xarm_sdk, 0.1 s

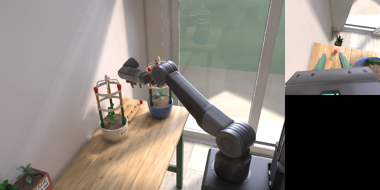R 707 -525 156, 9 -44 -89, -98 -22 0, 42. Base. Camera 99 853 988, 33 -79 -52, -94 -34 -7
arm.set_servo_cartesian([706.9, -525.2, 155.6, 179.7, -26.6, -77.1])
arm.set_gripper_position(328)
base.move(0.0, 0.0, 0.0)

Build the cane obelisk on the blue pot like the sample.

arm.set_servo_cartesian([700.7, -542.0, 108.0, 179.8, -27.5, -82.7])
